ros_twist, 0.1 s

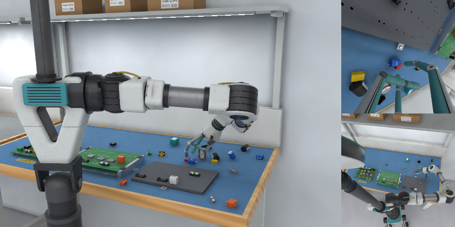R 434 -440 37, 33 52 -79, 42 66 62, 58, tips 0 53 154, 23 13 200, -23 13 199. Base. Camera -1000 -470 599, 97 8 -25, 8 -100 -2

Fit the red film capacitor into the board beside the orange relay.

twist: {linear: {x: 0.035, y: 0.022, z: -0.056}, angular: {x: 0.01, y: 0.00, z: 0.04}}
gripper: {position: 0.058}
thumb: {thumb_x: 0.000, thumb_y: 0.000, thumb_z: 0.000}
index: {index_x: 0.000, index_y: 0.000, index_z: 0.000}
middle: {middle_x: 0.000, middle_y: 0.000, middle_z: 0.000}
cmd_vel: {linear: {x: 0.000, y: 0.000}, angular: {z: 0.00}}
